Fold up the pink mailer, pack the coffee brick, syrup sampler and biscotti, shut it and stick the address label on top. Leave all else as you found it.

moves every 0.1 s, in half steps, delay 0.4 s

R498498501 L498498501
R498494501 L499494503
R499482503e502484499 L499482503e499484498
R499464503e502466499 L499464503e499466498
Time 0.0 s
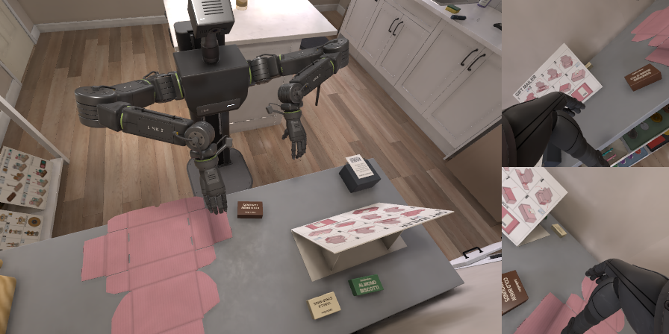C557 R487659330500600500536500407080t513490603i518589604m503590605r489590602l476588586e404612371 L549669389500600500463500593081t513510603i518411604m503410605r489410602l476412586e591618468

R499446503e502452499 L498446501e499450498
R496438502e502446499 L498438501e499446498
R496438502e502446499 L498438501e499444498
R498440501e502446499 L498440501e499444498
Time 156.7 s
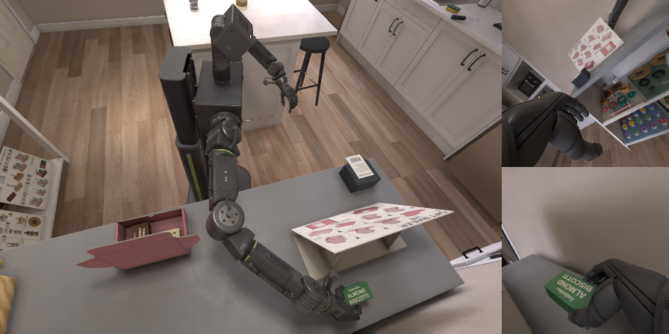C557 R592698265560568542557500418046t513510604i517570605m504568605r490565602l477565592e492654308 L563706490521594473445534577047t513490605i518431605m503431605r490430602l477429592e489653567

R498438501e500448500 L498440501e498448501
R498438501e500448500 L498442501e500448500
R499444503e500448500 L498446501e500448500
R499446503e500448500 L499448503e500448500
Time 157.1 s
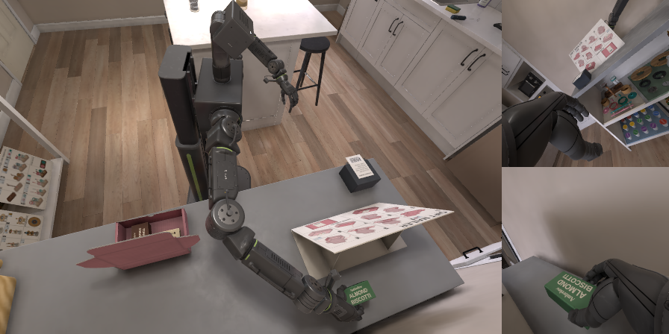C557 R592694265560568542557500418046t513510604i517570605m504568605r490565602l477565592e492650308 L563702489521594473445534576047t513490605i518431605m503431605r490430602l477429592e489649567

R496448502e500450500 L499448503e500448500
R496448502e500452500 L498450501e500452500
R496450502e500454500 L496454502e500454500
R498452501e502454499 L498456501e500456500
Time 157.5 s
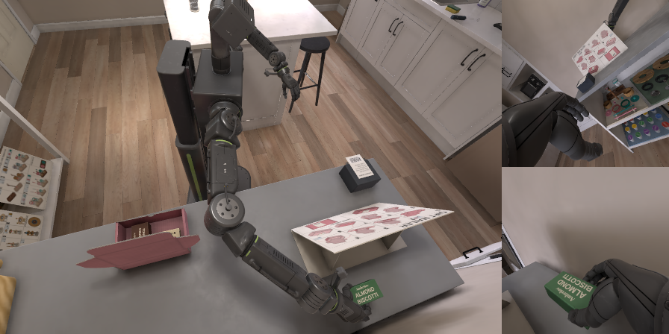C557 R592684265560568542557500418046t513511604i517570605m504568605r490565602l477565592e492641308 L563692489521594473445534577047t513490605i518431605m503431605r490430602l477429592e488640567

R498450501e503454501 L498454501e500454500
R498454501t501527494i501482498m500492498r499497500e503454501 L498456501e502454499
R499464503e504458500 L496466502e503458501
hold
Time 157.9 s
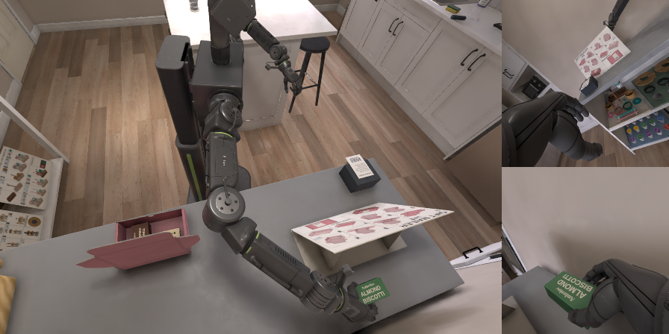C557 R592675265560568542557500418046t513510604i517570605m504568605r490565602l477565592e492632308 L563683489521594473445534577047t513490605i518431605m503431605r490430602l477429592e488631567

hold
R496498502
hold
hold
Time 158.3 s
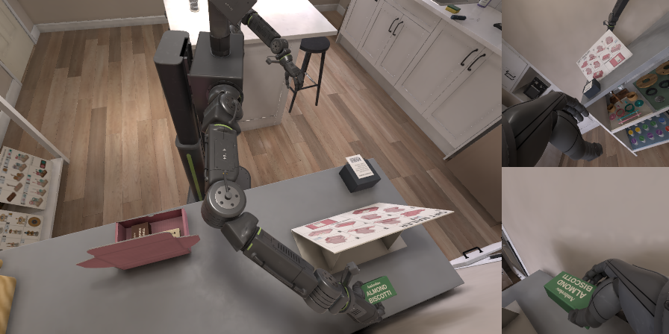C557 R592668265560568542557500418046t513510604i519570605m504568605r489565602l477565592e492624308 L563676489521594473445534577047t513490605i518431605m503431605r490430602l477429592e488624567

hold
R454488506497498504500
R408480509494496505500
R373474512493494508500e391438507
R361472514493494508500e381454514
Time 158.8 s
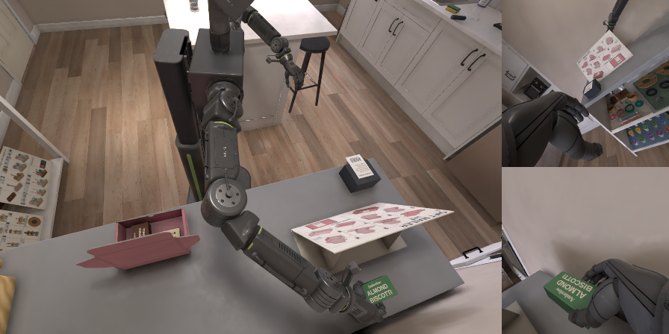C557 R592667265560568542557500418046t513510604i519570606m504568605r489565602l477565592e492623308 L563675490521594473445534577047t513490605i518431605m503431605r490430602l477429592e489622567

R361474514496494509500e379472522
R362478515496494509500
R368480519496494509500e388482536
R372480523494492510500e395484541
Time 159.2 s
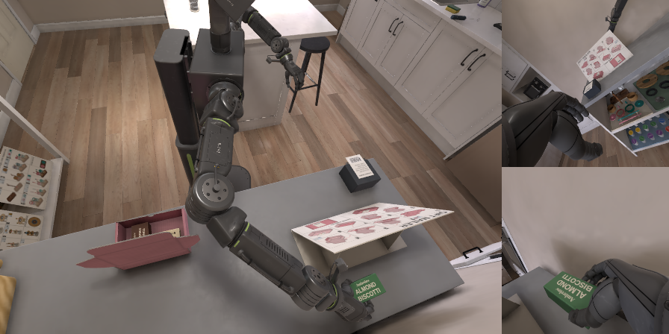C557 R580665266558571541558499419046t513510604i519570606m504568605r489565602l477565592e482616308 L563675489521594473445534577047t513490605i518431605m503431605r490430602l477429592e489622567

R387482534494492510500 L499498503
R403486543494492510500
R424492557497484506500t503527494i498482497r501496499
R442496571500476504500
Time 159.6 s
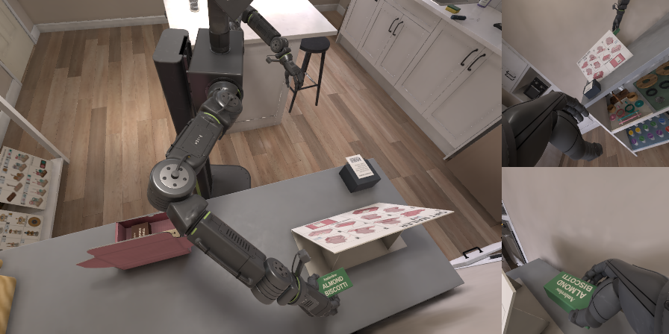C557 R557661268553575540560499420046t513510604i519570606m504568605r489565602l477565592e462611313 L563675489521594473445534577047t513490605i518431605m503431605r490430602l477429592e489622567

R464502586504466500500
R481508598506460499500
R502512612506458499500
R515516621506456499500
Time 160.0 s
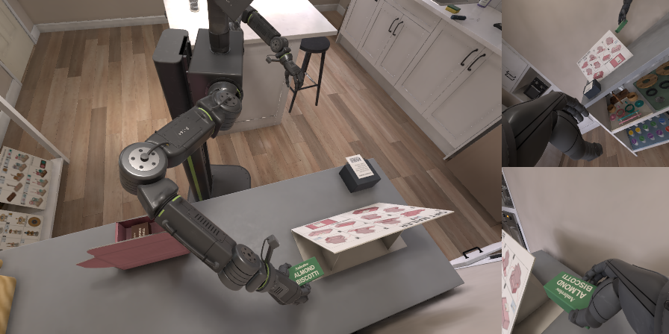C557 R540659275547579539564500423046t513510604i519570606m504568605r489565602l477565592e447608321 L563675490521594473445534577047t513490605i518431605m503431605r490430602l477429592e489622567

R524518629506456499500
R528518632508456498500e509512491
R531518633508456498500
R531518633506456499500
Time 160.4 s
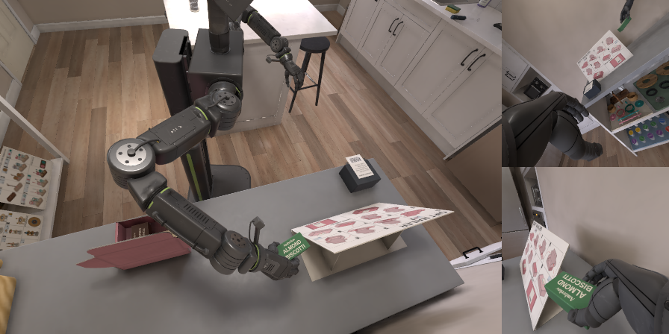C557 R536661291538578550578501438046t514510604i517570605m503568605r489564602l477565592e441611325 L563675490521594473445534577047t513490605i518431605m503431605r490430602l477429592e489622567

R531520635506456499500
R530520636506456499500
R530520636508456498500
R530518636508458498500
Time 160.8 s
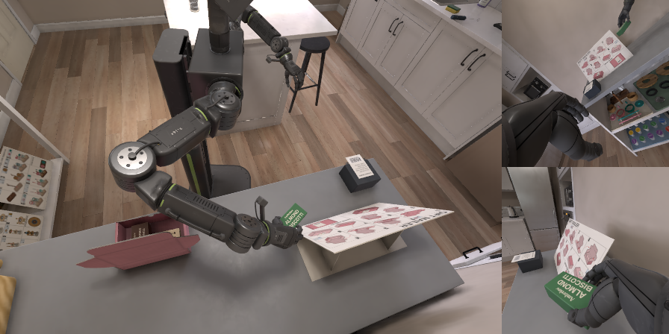C557 R540664314525576560591502459046t514510604i517570605m503568605r489564602l477565592e441613324 L563675490521594473445534577047t513490605i518431605m503431605r490430602l477429592e489622567

R531518635507458496500t500527494
R531518635505458497500
R531520635505458497500
R530520636506458499500
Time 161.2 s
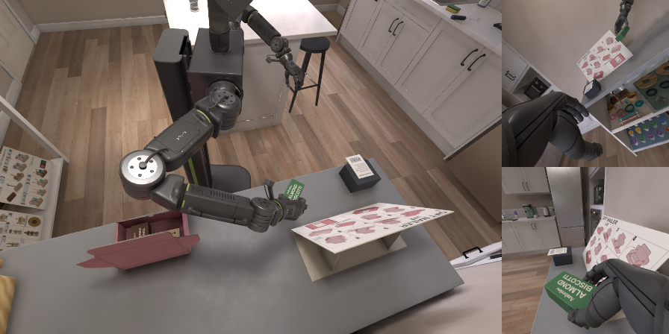C557 R545668336509573567599503484046t514510604i517570605m503568605r489564602l477565592e448615319 L563675490521594473445534577047t513490605i518431605m503431605r490430602l477429592e489622567

R530520636506458499500
R527518630506460499500
R519512594505470497500
hold
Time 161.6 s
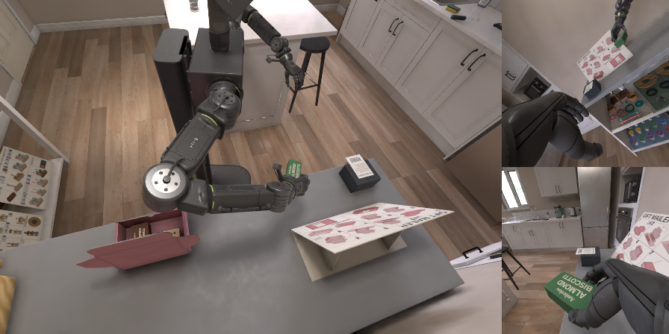C557 R551671359493571570600502509046t513510604i517570605m503568605r489564602l477565592e461618312 L563675490521594473445534577047t513490605i518431605m503431605r490430602l477429592e489622567

hold
hold
hold
hold
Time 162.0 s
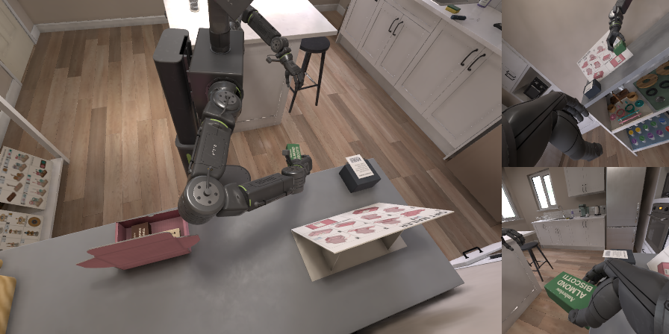C557 R555674380477569569595501531046t513510604i517570605m503568605r489564602l477565592e481622308 L563675490521594473445534577047t513490605i518431605m503431605r490430602l477429592e489622567

hold
hold
R497500499
R499500498
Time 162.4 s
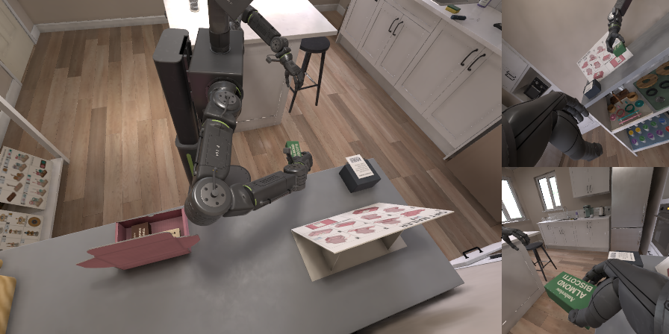C557 R555674382476568569594500533046t513510604i517570605m503568605r489564602l477565592e483622308 L563675490521594473445534577047t513490605i518431605m503431605r490430602l477429592e489622567

R499500498
hold
hold
hold
B499500497
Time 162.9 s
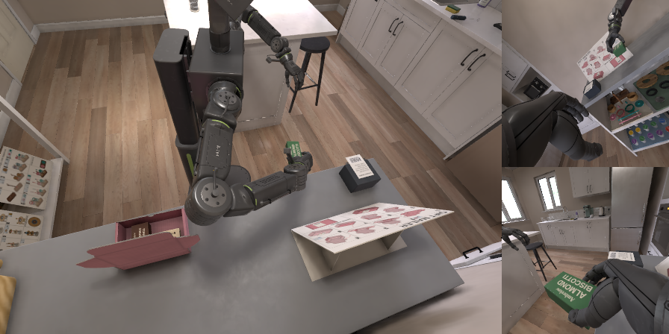C557 R556674382476568569594500533046t513510604i517570605m503568605r489564602l477565592e484622308 L563675490521594473445534576047t513490605i518431605m503431605r490430602l477429592e489622567

B494500486
B488500472
B482500458
B477500446
B473501436
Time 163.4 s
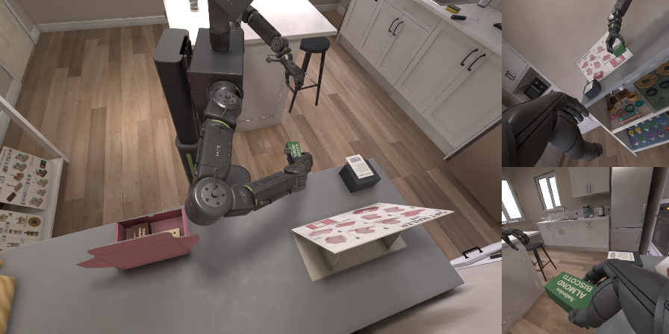C557 R556675382476568569594500533046t513510604i517570605m503568605r489564602l477565592e483622308 L563675490521594473446534577047t513490605i518431605m503431605r490430602l477429592e489622567

B471502430
B470502427
B470501427
B471501431
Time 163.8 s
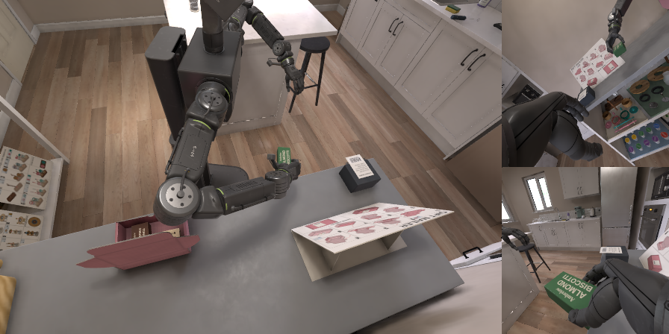C557 R541675372484568571598500522046t513510604i517570605m503568605r489564602l477565592e460622307 L561675478517594470455534582047t513490605i518431605m503431605r490430602l477429592e497622564

B474501438
B478500448
B484500460
B490500475
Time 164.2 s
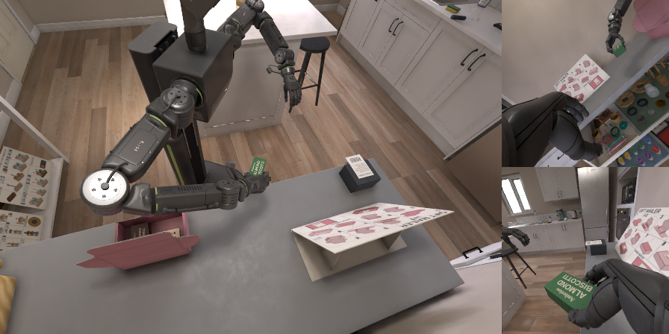C557 R513675359500568573600500501046t513510604i517570605m503568605r489564602l477565592e420622313 L555675459511594467474534590047t513490605i518431605m503431605r490430602l477429592e510622556

B496500489
B498498492
B498494485
B497488473
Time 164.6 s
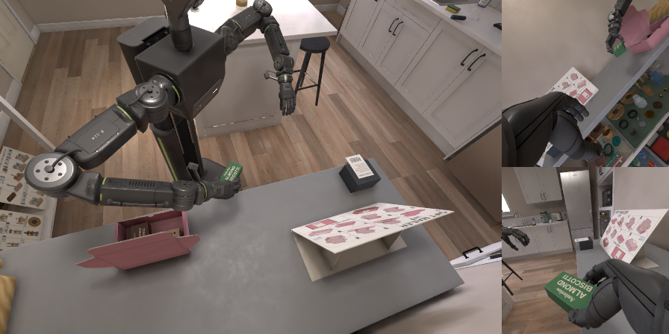C557 R490674353512568572599500485046t513510604i517570605m503568605r489564602l477565592e392622323 L547675445506594466488534593047t513490605i518431605m503431605r490430602l477429592e519622548

R492500497500500500500 B496483462
B494480451
B493476442
R498498501 B492473435
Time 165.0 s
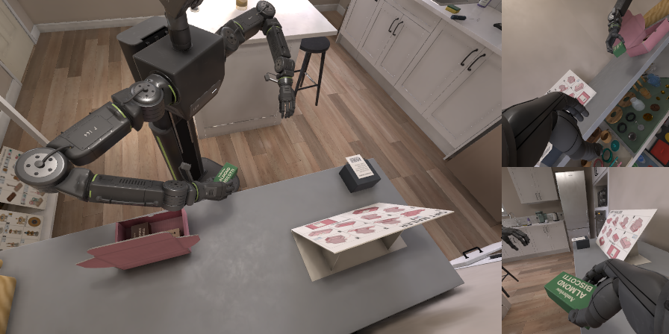C557 R485675352514568571598500481046t513510604i517570605m503568605r489564602l477565592e385622324 L547675441504594466492534594047t513490605i518431605m503431605r490430602l477429592e522622545

B491471429
B490469425
B490468422
B490468421
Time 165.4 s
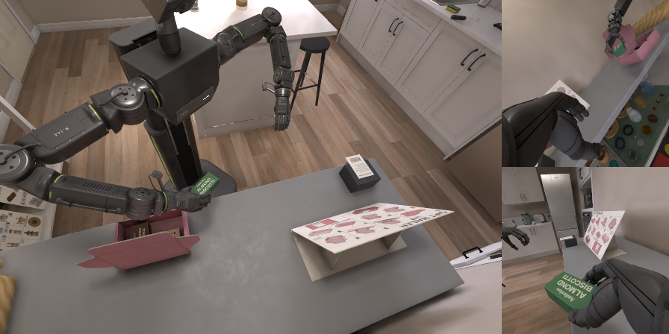C557 R465675340524569569594500467046t513510604i517570605m503568605r489564602l477565592e362622327 L538675419499594466505534594047t513490605i518431605m503431605r490430602l477429592e528622526

B490468422
B490469424
B491471429
B492473435
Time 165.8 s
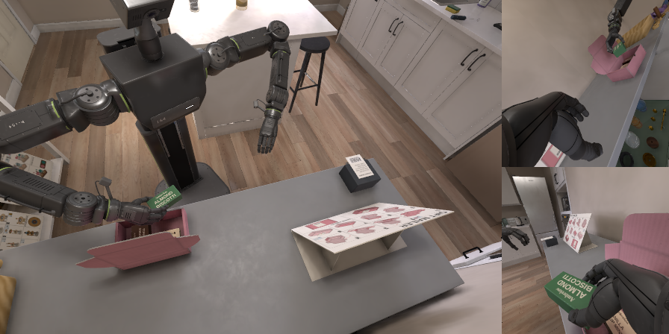C557 R431675327538569562585500447046t513510604i517570605m503568605r489564602l477565592e328622338 L520675389492594467526534590047t513490605i518431605m503431605r490430602l477429592e534622495

B493476443
B494480452
B495484462
B497489473
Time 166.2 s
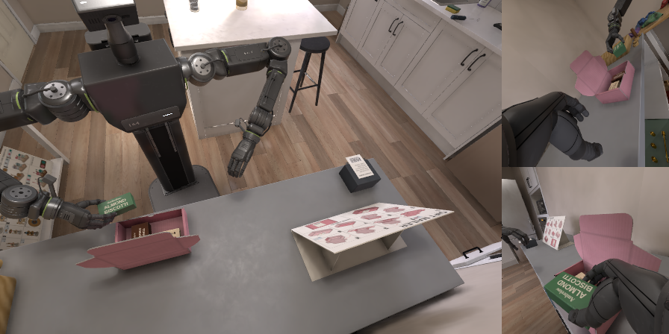C557 R394675323552568552571500429046t513510604i517570605m503568605r489564602l477565592e297622356 L495675363484594470546534582047t513490605i518431605m503431605r490430602l477429592e533622463

B498494484
hold
hold
hold
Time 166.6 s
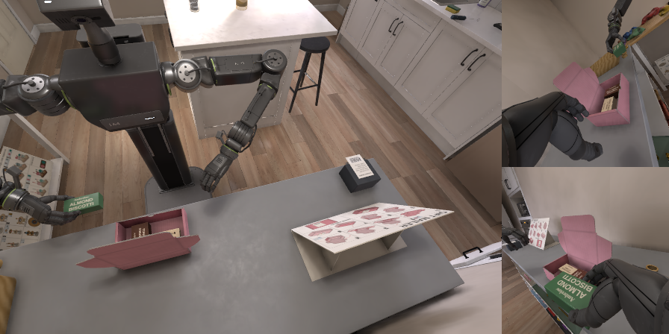C557 R369675324559568543559500420046t513510604i517570605m503568605r489564602l477565592e278622372 L475675349480594472557534574047t513490605i518431605m503431605r490430602l477429592e528622443

hold
hold
R537504497
R576508490500502500500
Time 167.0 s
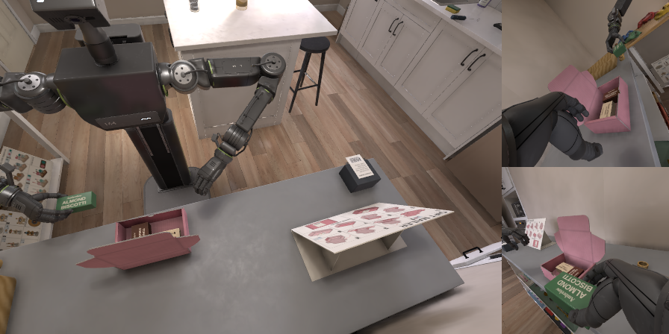C557 R365675325560568542557500418046t513510604i517570605m503568605r489564602l477565592e275622376 L471675347479594473559534573047t513490605i518431605m503431605r490430602l477429592e526622439

R609510484t502527494i501482497m500492498r500497500
R618510484499504498500
R621510485499504498500
R619510486
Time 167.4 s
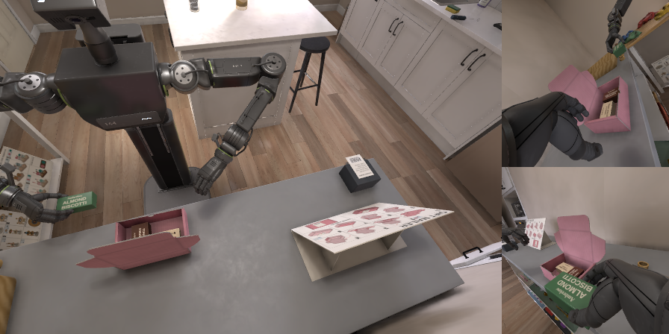C557 R367675325560569542557500418046t513510604i517570605m503568605r489564602l477565592e276623374 L471675347479594473559534573047t513490605i518431605m503431605r490430602l477429592e527622439

R617510487499504498500
R616512485
R618512484499504498500
R616514485e591548424
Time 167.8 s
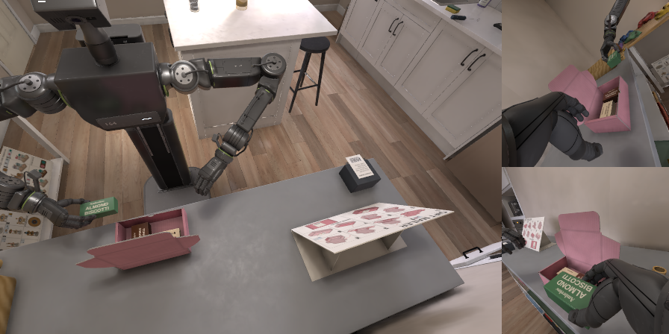C557 R385677322560568541556501417045t513510604i519570605m503568605r489565602l477565592e282628357 L472675347479594473559534573047t513490605i518431605m503431605r490430602l477429592e527622439

R607518485499504498500e589548436
R596524489e584548450
R585528490e579548461
R575530493e573544471
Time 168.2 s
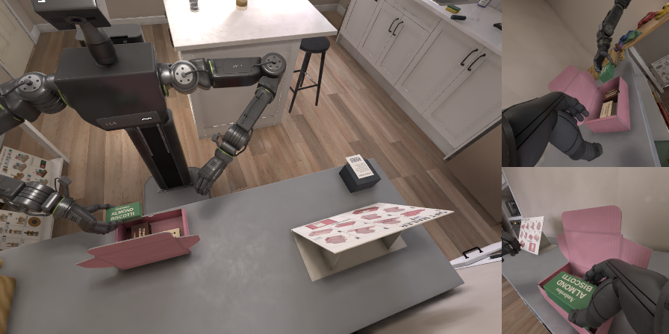C557 R405680319561568541555501417045t513510604i519570605m503567605r489565602l477565592e295635341 L472675347479594473559534573047t513490605i518431605m503431605r490430602l477429592e526622439

R552522496
R526512498
hold
hold
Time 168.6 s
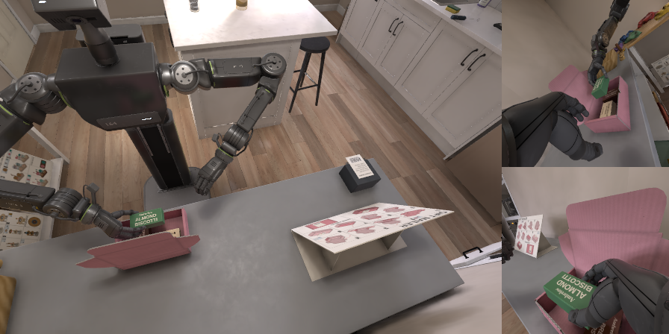C557 R423684316562568540554501416045t513510604i519570605m503567605r489565602l477565592e310643331 L472675347479594473559534573047t513490605i518431605m503431605r490430602l477429592e526622439

hold
hold
hold
hold
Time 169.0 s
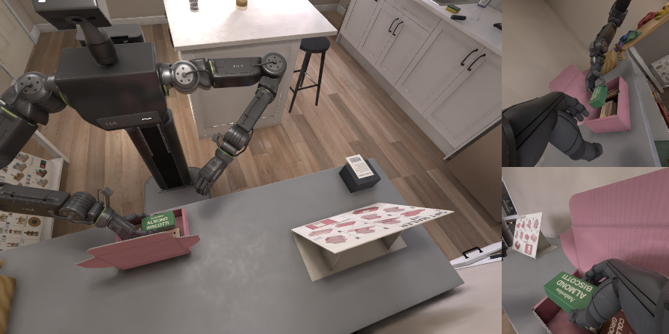C557 R430687315562568540554500416045t513510604i519570605m503567605r489565602l477565592e316647328 L472675347479594473559534573047t513490605i518431605m503431605r490430602l477429592e526622439

R497498504
hold
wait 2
R503516492
R509534482
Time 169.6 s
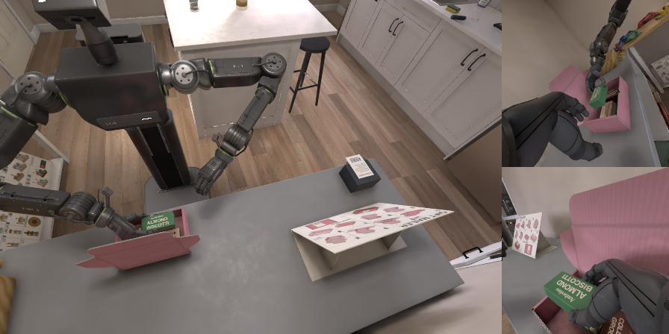C557 R429687315562568539554500416045t513510604i519570605m503567605r489565602l477565592e316647328 L472675347479594473559534573047t513490605i518431605m503431605r490430602l477429592e526622439

R510548479t503528494i498483498m500493499r501496499
R506552481
R503552487
R501552493
R500542496
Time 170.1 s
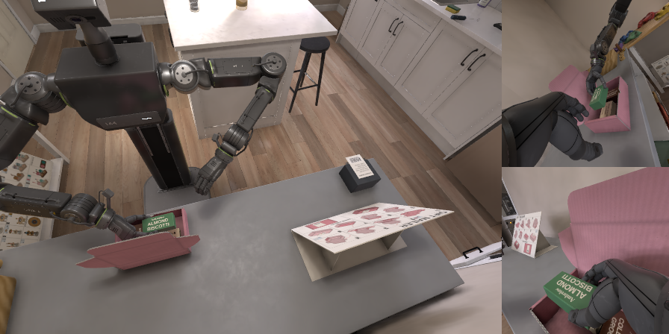C557 R430689314562568540554500416045t513510604i519570605m503567605r489565602l477565592e317648328 L472675347479594473559534573047t513490605i518431605m503431605r490430602l477429592e526622439

R500530500t501521497i500486499m500494499r500498500
R498516501t500507500i500495500m500498500r500499500
Rt500499500i500501500m500501500r500501500l500501500
Rt500499500i500501500r500501500l500502500
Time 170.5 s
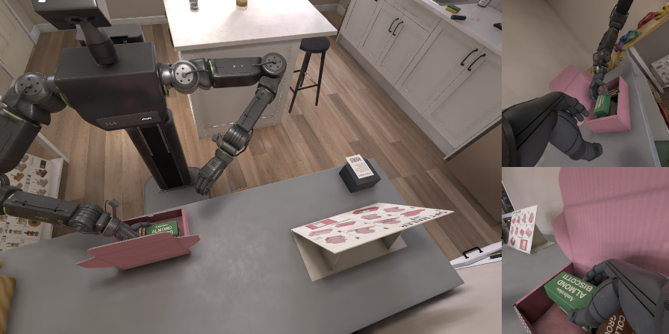C557 R431698311562568540554500416045t514511604i518570605m503568605r489564602l477565592e320651328 L472675347479594473559534573047t513490605i518431605m503431605r490430602l477429592e526622439

Rt500499500i500502500m500502500r500502500
Rt500499500i500502500m500503500r500503500l499502500
Rt500494500i500506500m500506500r500507500l499507500
Rr500509500l499513498
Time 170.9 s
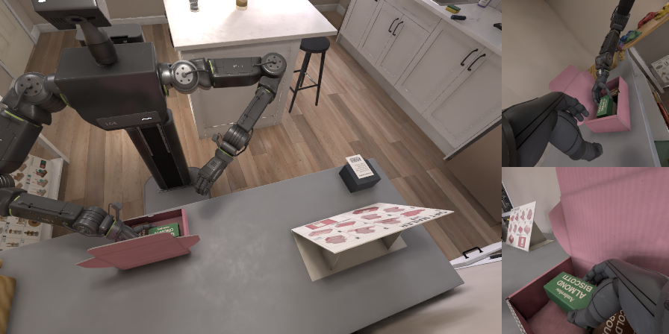C557 R431702311562568540554500416048t514509605i518571606m503568605r489565602l478565592e321653329 L472675347479594473559534573047t513490605i518431605m503431605r490430602l477429592e526622439

Rt499496500i500503500l499511498
Rt499499500i500499500l500504499
Rt499501500i500497500
hold
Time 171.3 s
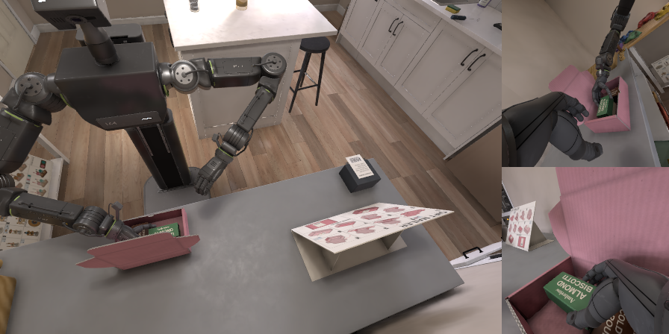C557 R431702311562568539554500416054t514506605i518574606m503572605r489568602l478568592e321653329 L472675347479594473559534573047t513490605i518431605m503431605r490430602l477429592e526622439

hold
hold
R497474504 L508496471496486502500
R497446508 L519492441492470502500
R495418516e481458490 L525490417490458503500
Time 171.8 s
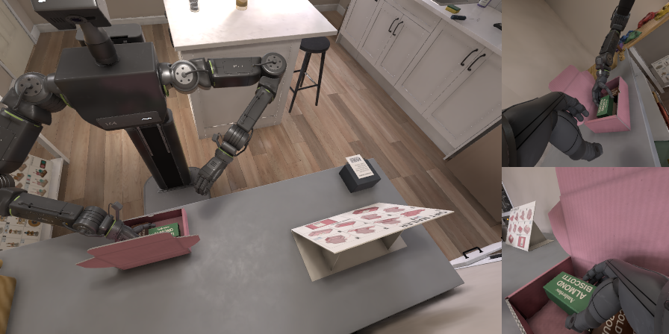C557 R431702311562568539554500416059t513503605i518575606m503575605r489575602l477577591e321653329 L472675347479594473559534573047t513490605i518431605m503431605r490430602l477429592e526622439

R492404524498500501500t500502500i500499500m500497500r500497500l500494501e478456491 L527486409488454504500
R489404522487500500500t500504500i500497500m500495500r500495500 L528484407487454505500
R488412515475502499500 L531484407487454505500
R489420506464504501500t500504500i500496500m500496500r500497500 L528484407487452505500
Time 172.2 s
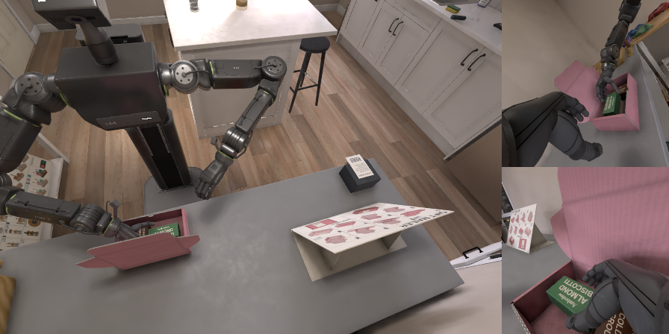C557 R431697311562568539553500415059t513503605i518575606m503575605r489575602l477577591e320652329 L474675341481593469552536578047t513490605i518431605m503431605r490430602l477429592e527624437

R489426501458506501500t499500500i500501500m501500500 L528484407486452503500
R489428497456508502500t500508500i500497500m500497500 L530484406486452503500
R488430495454508502500t500501500i500499500m500499500r500499500 L528486411486454503500
R490428494455508501500t500507500i500496500m500498500 L518490439490468503500
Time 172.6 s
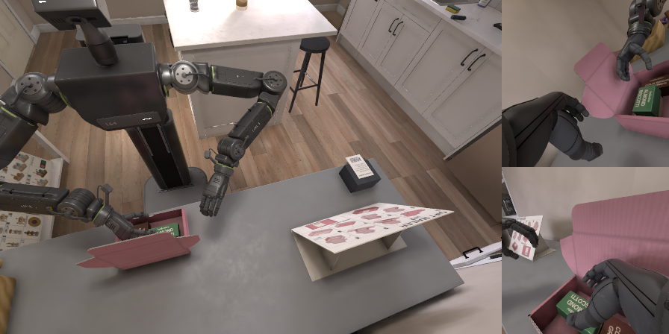C557 R430682314562572532553493415052t513506605i518572606m503571605r489571602l477572591e316646328 L479673325488591460529542586047t513490605i518431605m503431605r490430602l477429592e528632428

R490430494454506502500t500499500i500499500m500501500e500484496 L509494469494482501500
R490430494454506502500e499482494
R488430495454506502500m500501500e500484496
R488432495454508502500e502486495
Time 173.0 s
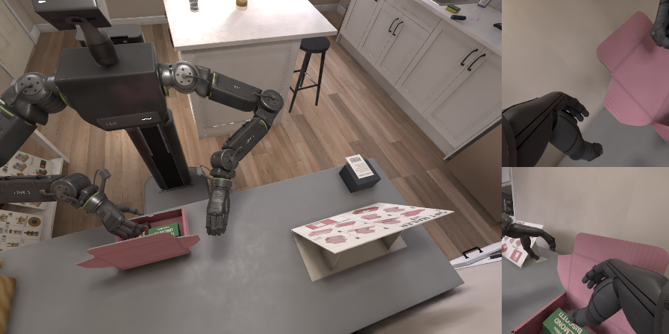C557 R428670312561578510549472418046t513511605i518570606m503569605r489570602l477571592e314645329 L484671309497587452505548587047t513490605i518431605m503431605r490430602l477429592e525643417

R490432494454508502500e503486494
R490434494454508502500e505486493
R492436493454506502500e503488494
R494440489455506501500e511492494
